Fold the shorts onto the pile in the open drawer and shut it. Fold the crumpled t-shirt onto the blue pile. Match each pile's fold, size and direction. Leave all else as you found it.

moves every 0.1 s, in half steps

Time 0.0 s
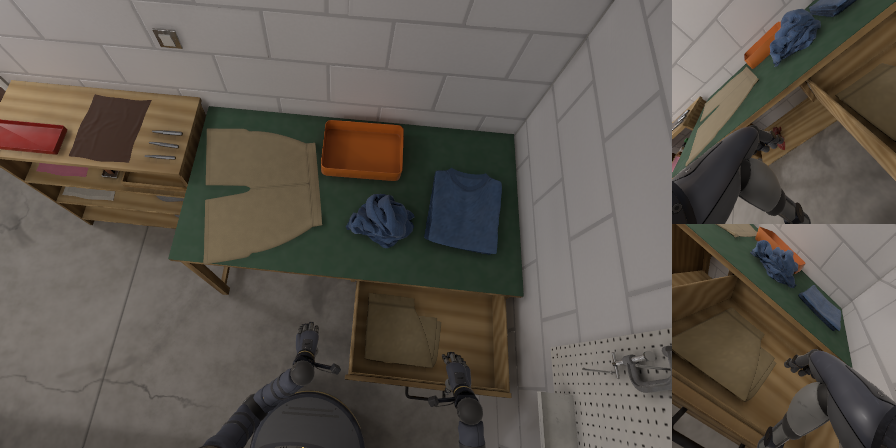C569 R599875251500600500507500600096t515488623i521606624m504606625r487607622l472604602e598846149 L483880277500600500493500400096t515512623i521394624m504394625r487393622l472396602e433889224

hold
R500496500 L500496500
R500488500e500488500 L500488500e500488500
R500478500e500476500 L500478500e499478498
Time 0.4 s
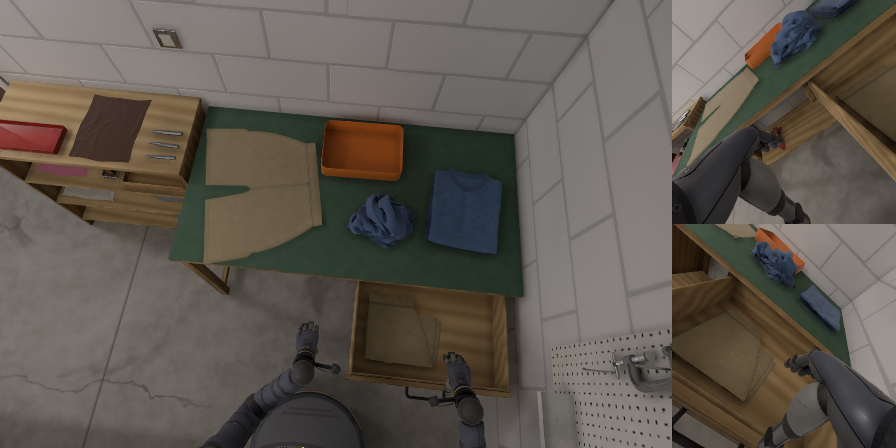C569 R599873251500600500507500600096t515488623i521606624m504606625r487607622l472604602e598845150 L484878277500600500493500400096t515512623i521394624m504394625r487393622l472396602e433888224

R498468501e500466500 L499468498e499468498
R497458499e500462500 L499460498e500462500
R499450498e501458502 L500450500e503456505
R500452500e501458502 L500452500e503456505
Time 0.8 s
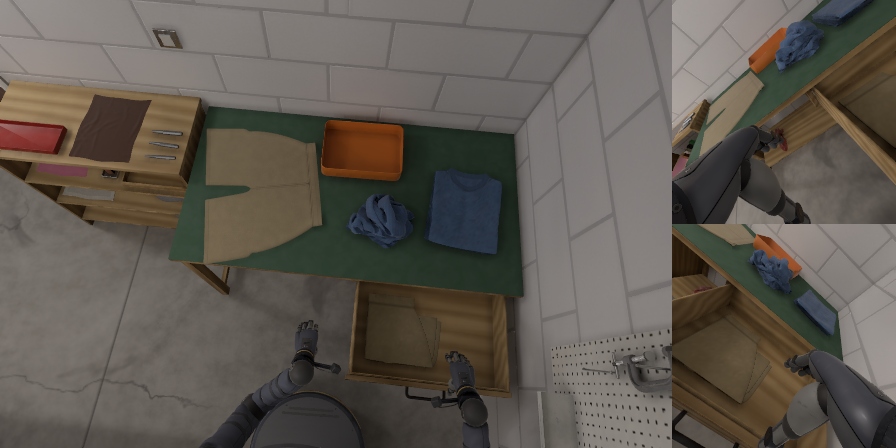C569 R599863251500600500507500600096t515488623i521606624m504606625r487607622l472604602e599837150 L483869277500600500493500400096t515512623i521394624m504394625r487393622l472396602e434879225

R500456500e501458502 L500456500e501458502
R500458500e500460500 L498458501e500460500
R500458500e500460500 L498458501e500460500
R500462500e500460500 L500462500e499460498
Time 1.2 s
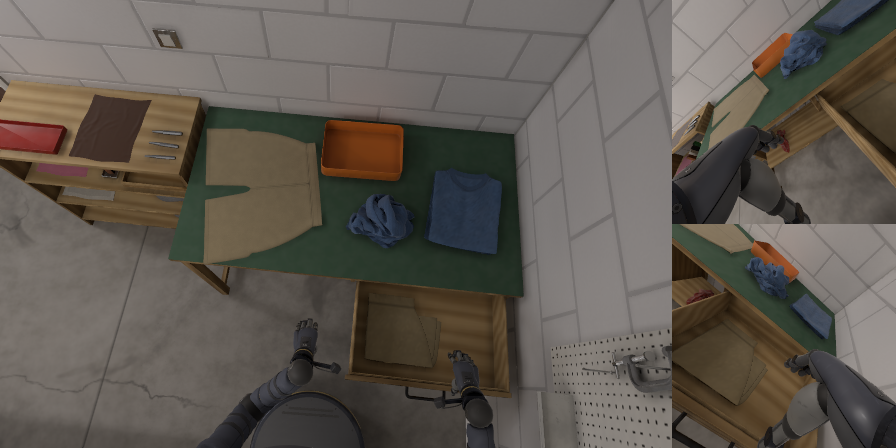C569 R599855251500600500507500600096t515488623i521606624m504606625r487607622l472604602e599828150 L483860277500600500493500400096t515512623i521394624m504394625r487393622l472396602e434870225

R500462500e500460500 L500462500e499460498
R500460500e500460500 L500460500e500460500
R500460500e500460500 L500460500e500460500
R500460500e500460500 L500460500e500460500
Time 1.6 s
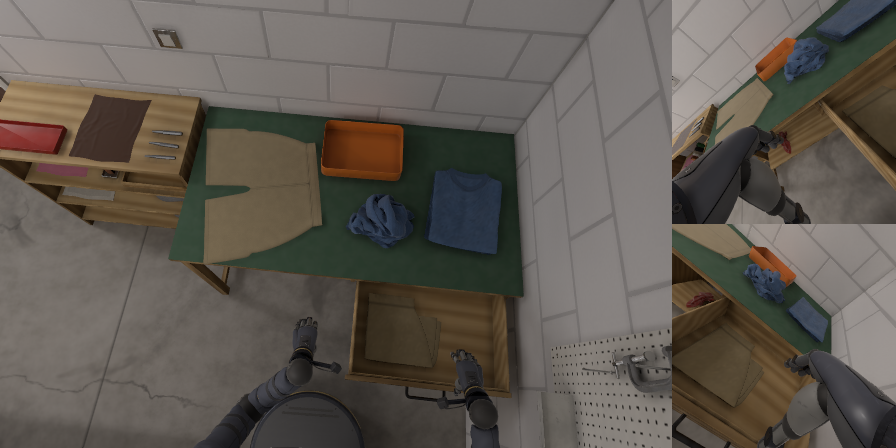C569 R599845251500600500507500600096t515488623i521606624m504606625r487607622l472604602e599819150 L483850277500600500493500400096t515512623i521394624m504394625r487393622l472396602e434861225

R500460500e500460500 L500460500e500460500
R500460500e500460500 L500460500e499460498
R499458498e500458500 L500460500e499460498
R499458498e500458500 L499460498e500460500
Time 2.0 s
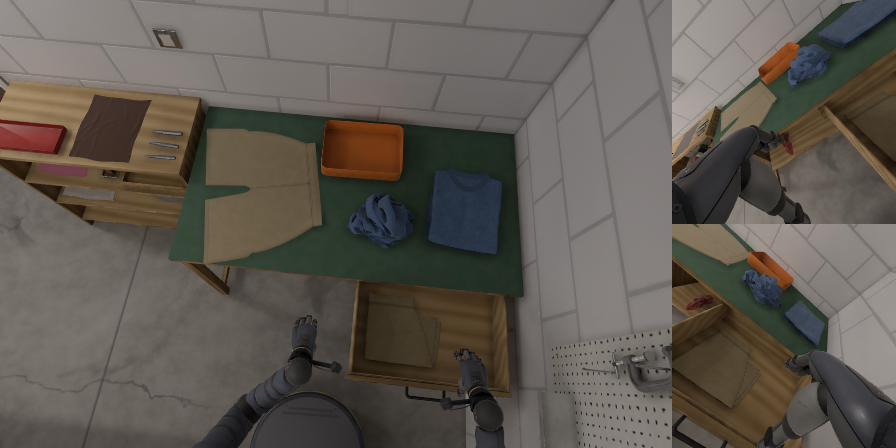C569 R599837251500600500507500600096t515488623i521606624m504606625r487607622l472604602e599810150 L484842277500600500493500400096t515512623i521394624m504394625r487393622l472396602e434852225

R498460501e500460500 L497460499e500460500
R498460501e500460500 L498460501e500460500
R500460500e500460500 L500462500e500460500
R500466500e499462498 L500466500e496462498
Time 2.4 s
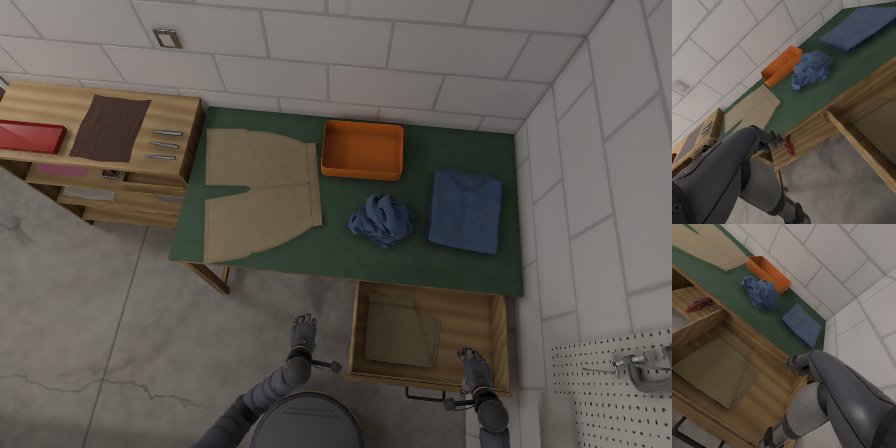C569 R599827251500600500507500600096t515488623i521606624m504606625r487607622l472604602e599801150 L483833277500600500493500400096t515512623i521394624m504394625r487393622l472396602e434843225

R500476500e498466497 L500476500e493468492
R500488500e498480497 L500488500e496482493
hold
hold
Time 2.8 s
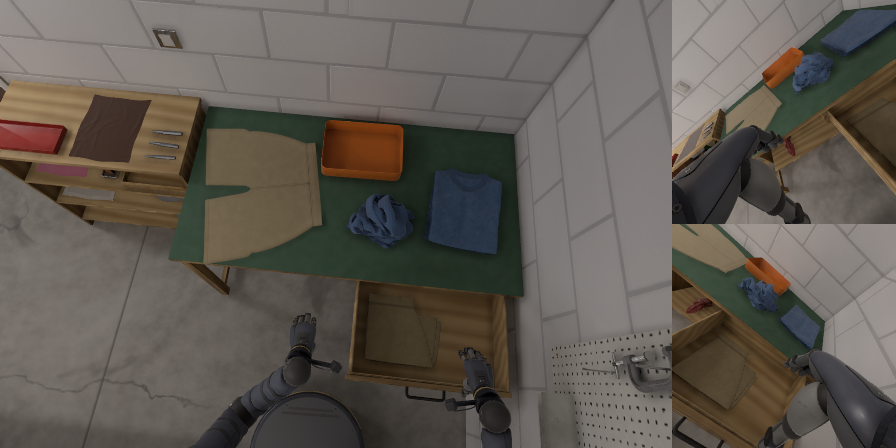C569 R599825251500600500507500600096t515488623i521606624m504606625r487607622l472604602e598796149 L483831277500600500493500400096t515512623i521394624m504394625r487393622l472396602e433839224

hold
hold
hold
Le493498509
Le484494519
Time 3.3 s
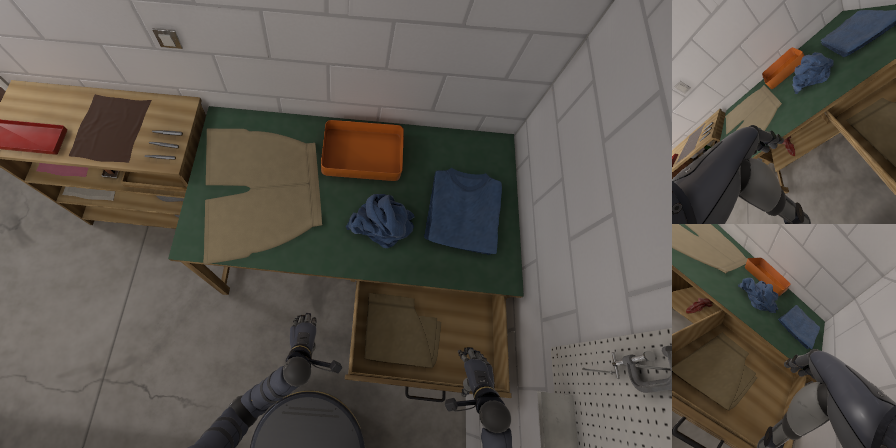C569 R599825251500600500507500600096t515488623i521606624m504606625r487607622l472604602e598796149 L483830277500600500493500400096t515512623i521394624m504394625r487393622l472396602e432839225

hold
hold
hold
hold
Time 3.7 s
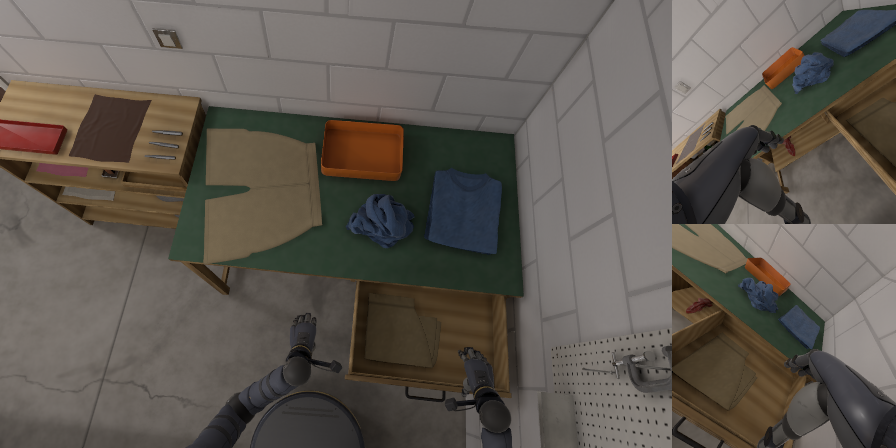C569 R599825251500600500507500600096t515488623i521606624m504606625r487607622l472604602e598796150 L483830277500600500493500400096t515512623i521394624m504394625r487393622l472396602e431838226

B501500503
B504500509
B508500519
B512500529
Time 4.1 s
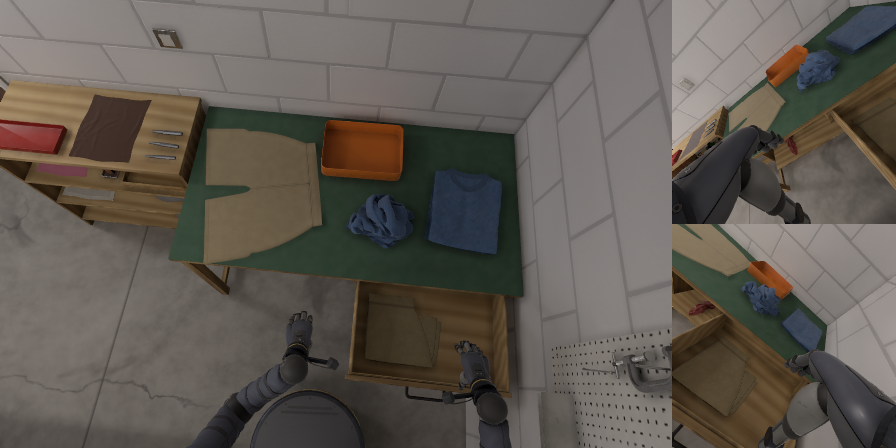C569 R596825258500600500503500600096t515488623i521606624m504606625r487607622l472604602e599796155 L479830280500600500497500400096t515512623i521394624m504394625r487393622l472396602e429838227

L498502504 B516501538
R496500505 B520501546
L497500502 B523501552
L497500502 B526501558
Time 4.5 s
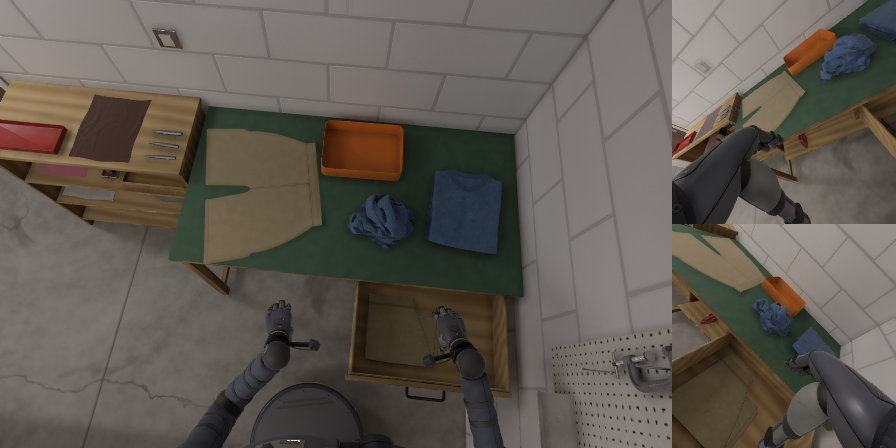C569 R581825285500600500489500599096t515488623i521606624m504606625r487607622l472604602e600796181 L463830289500600500511500401096t515512623i521394624m504394625r487393622l472396602e422838229

B528502565
B530502571
R497498502 L496500500 B532502574
B533502576
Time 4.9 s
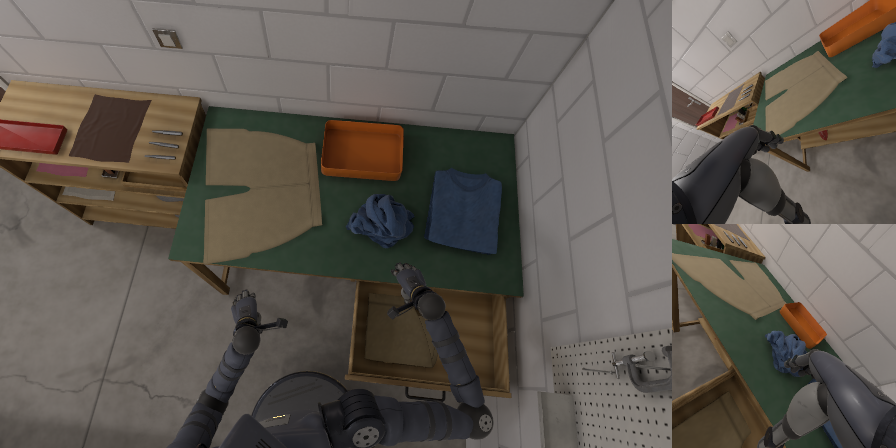C569 R552825320500600500467500594096t515488623i521606624m504606625r487607622l472604602e594796221 L435830298500600500533500406096t515512623i521394624m504394625r487393622l472396602e409838230

B534503579
B535503580
B534503578
R497500499 B533503576
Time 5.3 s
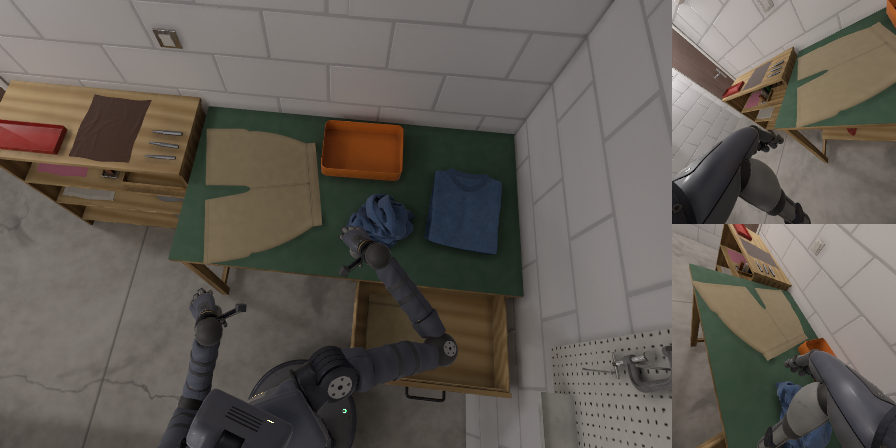C569 R511825351500600500445500583096t515488623i521606624m504606625r487607622l472604602e576796265 L403830301500600500555500417096t515512623i521394624m504394625r487393622l472396602e395838228

B532503574
B531502569
B529502564
B526502560
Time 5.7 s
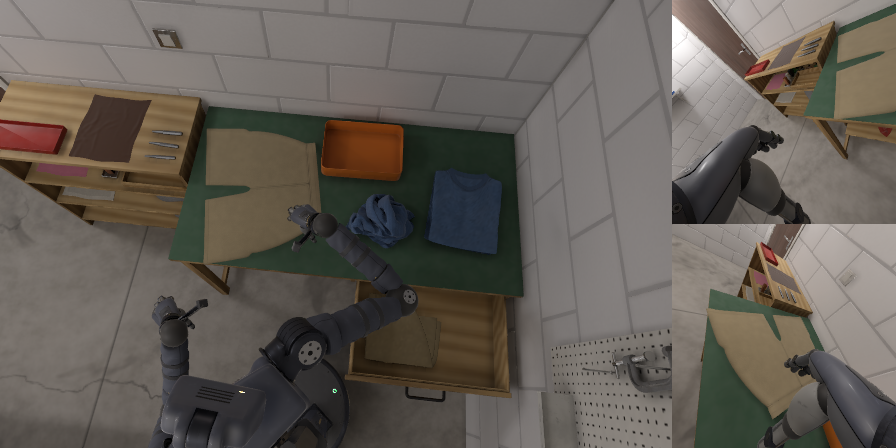C569 R470825368500600500428500570096t515488623i521606624m504606625r487607622l472604602e551796300 L376830296500600500572500430096t515512623i521394624m504394625r487393622l472396602e383838224

B523502555
B520501546
R503498498 B517501537
L504498500 B513501530
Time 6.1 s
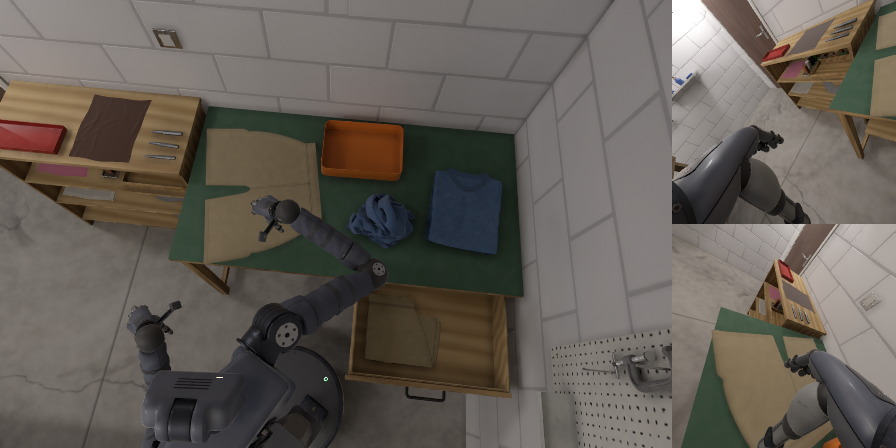C569 R443825375500600500419500559096t515488623i521606624m504606625r487607622l472604602e531796319 L359830291500600500581500441096t515512623i521394624m504394625r487393622l472396602e375838220

B509501522
R503498498 B505501513
R505498497 B502501504
B503501495
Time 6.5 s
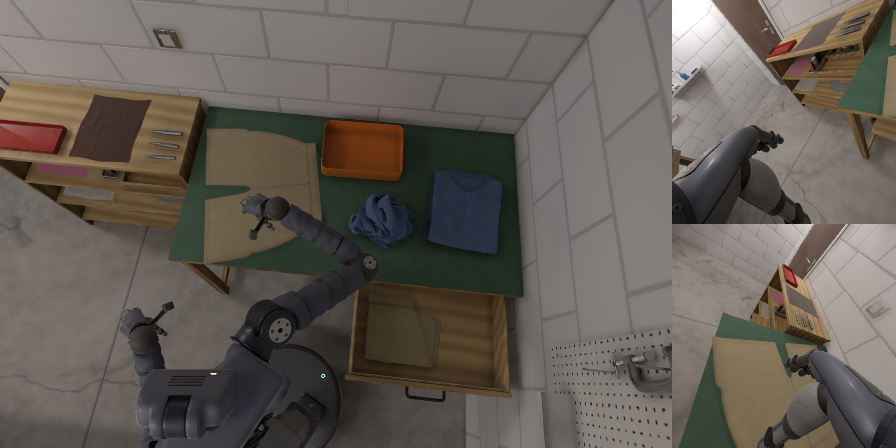C569 R437825376500600500418500557096t515488623i521606624m504606625r487607622l472604602e525796324 L356830290500600500582500443096t515512623i521394624m504394625r487393622l472396602e374838219

L503500501 B506501485
B511500474
R499502503 L498502504 B515500464
B518500455
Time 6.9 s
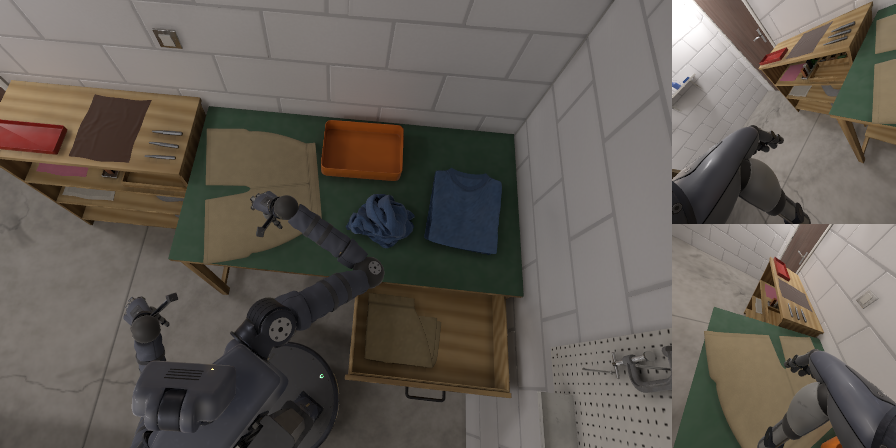C569 R446825379500600500423500563096t515488623i521606624m504606625r487607622l472604602e528796321 L358830300500600500577500437096t515512623i521394624m504394625r487393622l472396602e370838226

B521500446
R504500500 L503498501 B525499438
B527499430
B529498424
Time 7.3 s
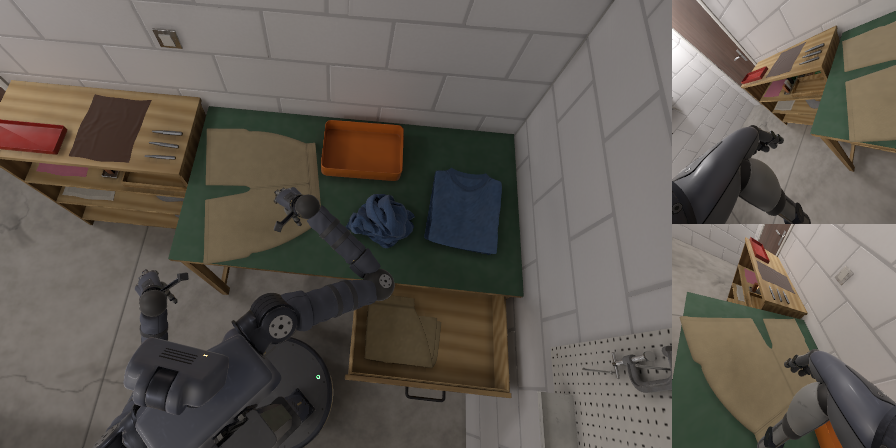C569 R465825383500600500435500576096t515488623i521606624m504606625r487607622l472604602e535796312 L364830321500600500565500424096t515512623i521394624m504394625r487393622l472396602e363838245

B531498420
B533497417
B534497415
B535497415
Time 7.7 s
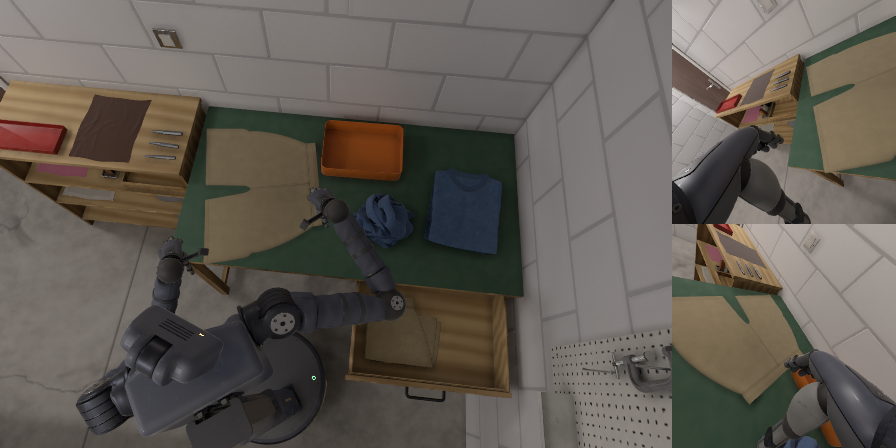C569 R492825383500600500455500589096t515488623i521606624m504606625r487607622l472604602e542796297 L379830347500600500545500411096t515512623i521394624m504394625r487393622l472396602e360838273

B534497416
B534497417
L502500499 B533497420
B531497424
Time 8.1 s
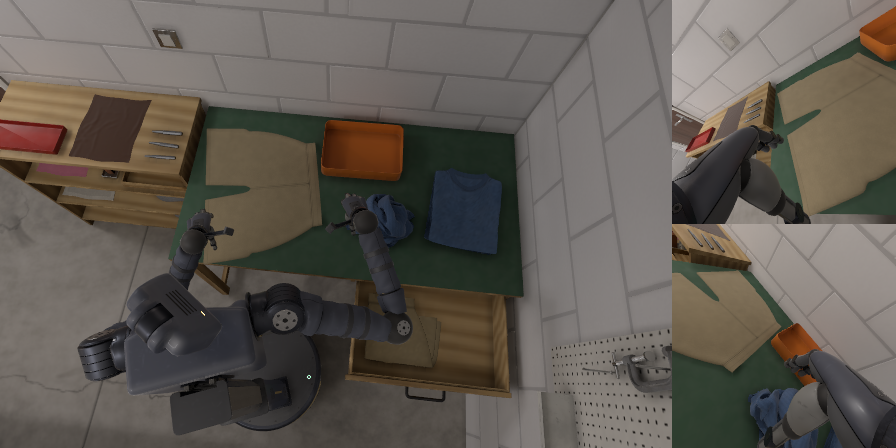C569 R518825376500600500478500598096t515488623i521606624m504606625r487607622l472604602e546796281 L400830369500600500522500402096t515512623i521394624m504394625r487393622l472396602e363838302

B529497429
B527497436
B524498444
B521498452
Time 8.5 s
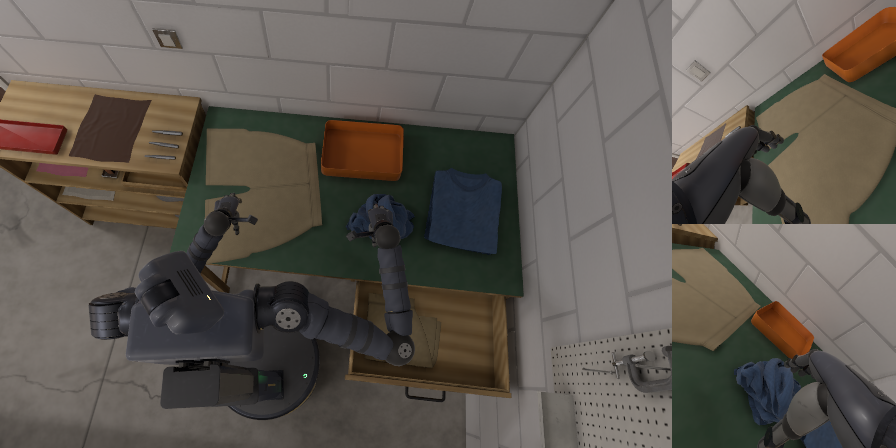C569 R537825366500600500497500600096t515488623i521606624m504606625r487607622l472604602e546796267 L420830382500600500503500400096t515512623i521394624m504394625r487393622l472396602e371838324

R497498499 L497498499 B518498460
B515498468
L497500499 B511499478
R498500501 B506499486
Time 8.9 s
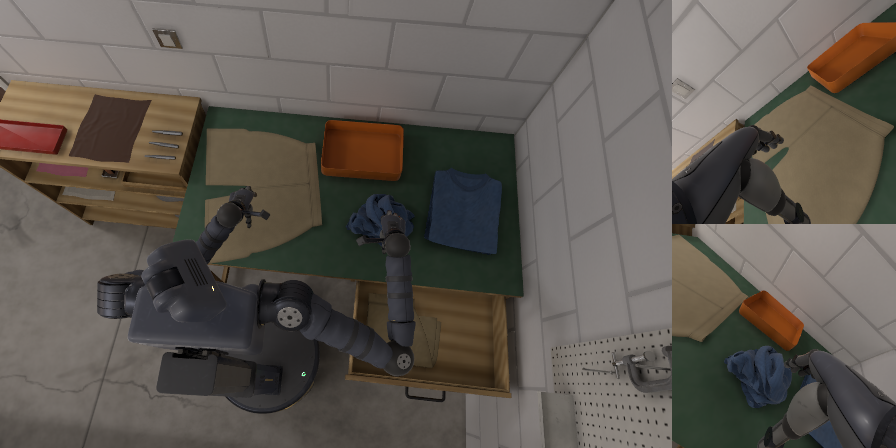C569 R545825361500600500507500600096t515488623i521606624m504606625r487607622l472604602e545796260 L430830387500600500494500400096t515512623i521394624m504394625r487393622l472396602e377838335

R497498502 L496500498
hold
hold
hold
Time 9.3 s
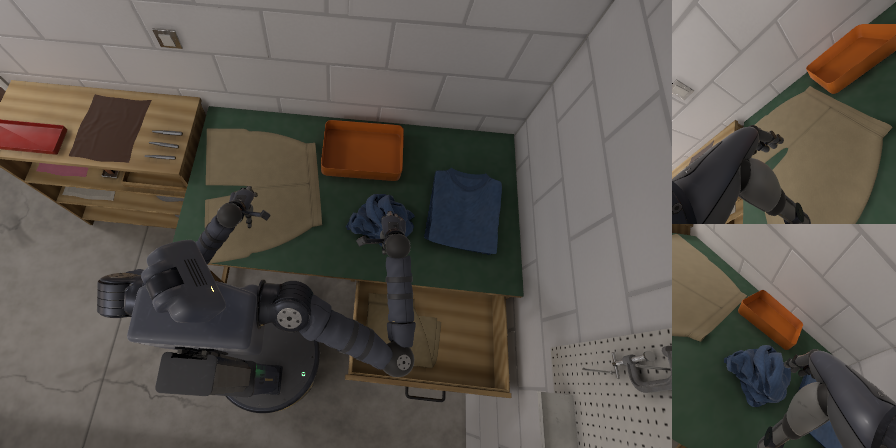C569 R545825361500600500507500600096t515488623i521606624m504606625r487607622l472604602e545796260 L430830387500600500493500400096t515512623i521394624m504394625r487393622l472396602e378838336

hold
R491508508t500504501i500496501m500496500r500496500l500497502 L493506497t500496501i500504501m500504500r500504500l500503502e488502500 B500500500
R479514512500498500500t500512501i500488501m500488500r500488500l500491505 L483512491500498500500t500489501i500512501m500512500r500512500l500509505e472506500
R466522521t500511501i500488501m500488500r500488500 L472520489i500512501m500512500r500512500e457508498
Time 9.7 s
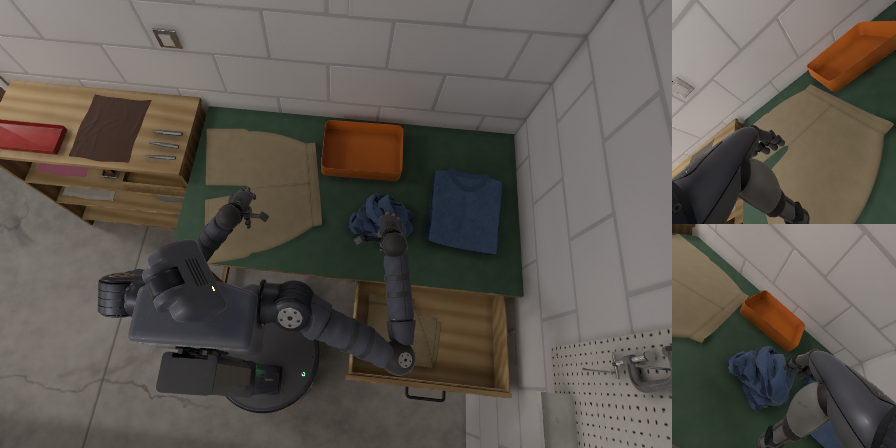C569 R543827363500600500506500600087t515496624i521597626m504599625r488599622l472599605e546796261 L428832386500600500494500400088t515505624i521403626m504401625r488401622l472401605e375839336

R455530527500496500500t500513500i500488500m500488500r500488500l501491504 L465528484500496500500t500487500i500512500m500512500r500512500l501509504e451512485
R446538535t500511500i500489500m500488500r500488500l501490503 L458536481500496500500t500488500i500511500m500512500r500512500l501510503
R441542538500496500500t500511500i500489500m500488500r500489500l501491502 L453538479500496500500t500488500i500511500m500512500r500512500l501509502
R439544539502494499500t500512500i500494500m500496500r500493500 L452538478500496500500t500487500i500506500m500504500r500507500l500507501
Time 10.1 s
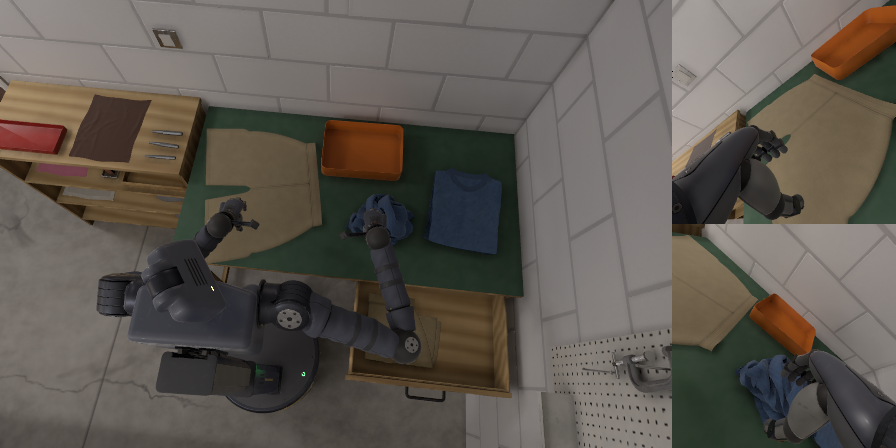C569 R530836371500600499503501600060t515509624i521583626m504584625r488585622l473587609e550792268 L418840382500600500497500400060t515491624i521417626m504416625r488416622l473413609e363842330

R441542538t500503500i500499500m500498500r500498500l500496500 L453538479500494500500t500497500m500502500r500502500l500504500
R455532530500496500500t500511499i500494499m500496499r500498500 L465530484t500490499i500505499m500504499r500501500
R472520519t502523496i500486499m500491499r500499500 L478518490t501477496i500514499m500509499
R480514514t500503500i500498500m500499500e512474528 L484514493498498501500t500502500i501500500m500502500
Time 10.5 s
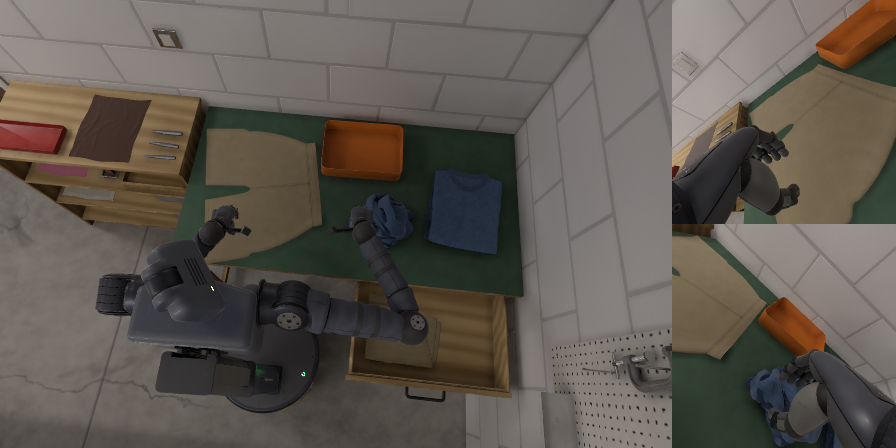C569 R522842376501600499500501600043t515521624i521577625m504580625r488583622l473584609e555784279 L411845379500600500499500400043t515479624i521423625m504420625r488417622l473416609e354845322

R481514511501498502500t500491501i500505501m500502501e512460535 L486512492i500496501
R479514512e512452539 L486512492500498500500
R479514512i500504500m500501500e506476536 L481514492
R475520517e491550517 L475520489500498500500m500499500e480506467
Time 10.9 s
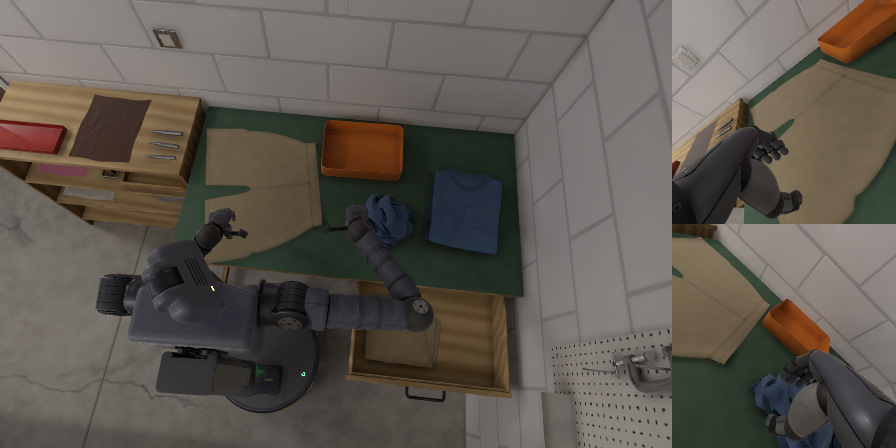C569 R517846379500600500500500600054t515512625i521582626m504582625r488583622l473584609e557777287 L407849377500600500501500400054t515488624i521419626m504419625r488417622l473416609e350845318

R465528523500498500500 L471524487500498500500e475506459
R455532527500494500500 L469526484500496500500
R450536533 L461532482500496500500
R439542539502496499500 L454538481500496500500
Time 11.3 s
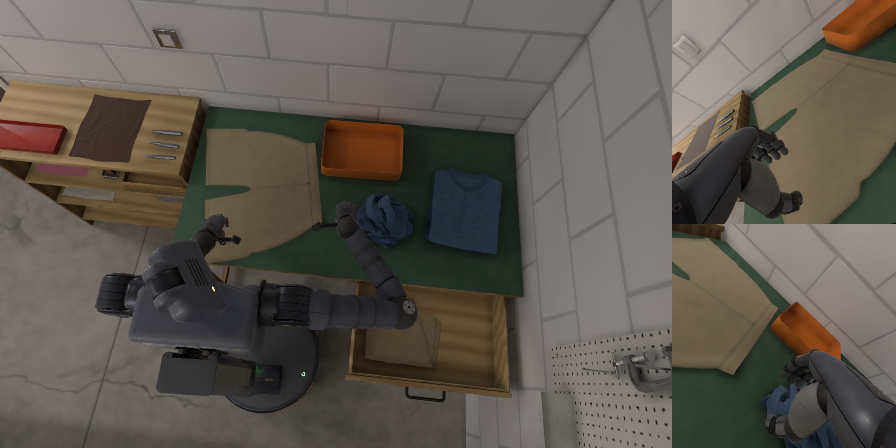C569 R507854386500600500497500600055t515512625i521582626m504582625r488583622l473584609e550800291 L400856373500600500503500400055t515488624i521419626m504418625r488417622l473416609e343846309

R436544541502494499500 L450540479500496500500
R438544540500494500500 L449540477500494500500
R439544539500496500500 L453538477500494500500
R439544539500496500500 L454538478500494500500
